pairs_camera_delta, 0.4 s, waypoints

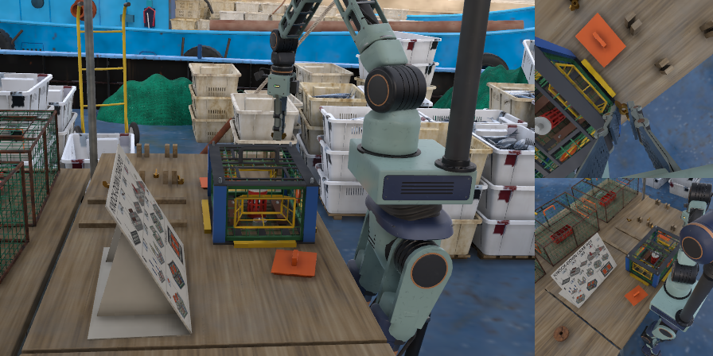R 35 -139 2058, -5 95 32, 30 -29 91, 17. Base. Camera 681, 4 -95 -31

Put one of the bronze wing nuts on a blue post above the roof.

position x=+34 y=-8 z=-58 rotation rx=-0.8 ry=-1.7 rz=-0.8 grip=-17 | base forward=+0 left=+1 turn_left=+0.0
